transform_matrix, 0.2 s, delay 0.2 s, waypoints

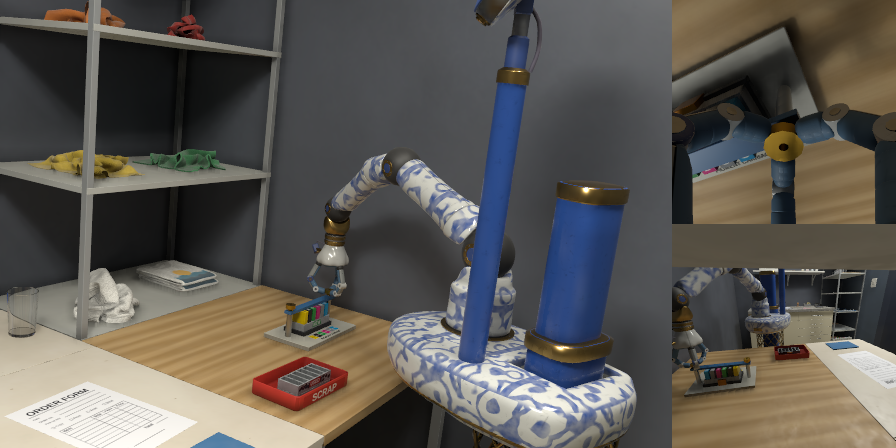R 647 -44 90, 0 0 -100, -53 -85 0, 21, tips 0 -19 132, 16 8 131, -16 9 131. Base. Camera -920 1199 687, 77 -61 -19, -60 -79 10
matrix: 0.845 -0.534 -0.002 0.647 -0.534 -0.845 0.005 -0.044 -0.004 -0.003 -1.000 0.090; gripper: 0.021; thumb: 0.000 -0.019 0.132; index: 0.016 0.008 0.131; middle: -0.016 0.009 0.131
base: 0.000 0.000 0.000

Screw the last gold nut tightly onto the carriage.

matrix: 0.548 -0.837 0.001 0.646 -0.837 -0.548 0.008 -0.044 -0.006 -0.005 -1.000 0.091; gripper: 0.007; thumb: 0.000 -0.013 0.129; index: 0.010 0.007 0.128; middle: -0.009 0.004 0.127
